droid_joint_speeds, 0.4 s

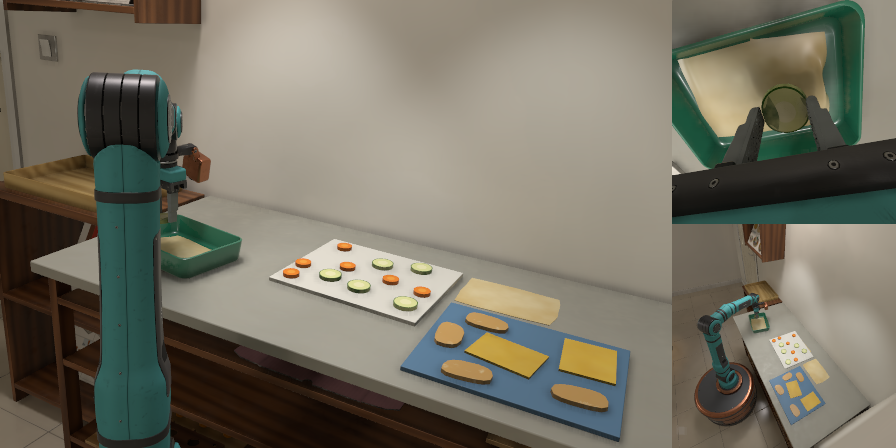R joints -33 1 104 0 74 48, 565 332 101, 0 0 -100, 25 97 0, 46. Camera -574 -574 600, 87 35 -33, 40 -92 7

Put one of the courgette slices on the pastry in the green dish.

[-0.09, 0.02, -0.02, 0.00, 0.00, 0.10, 0.60]
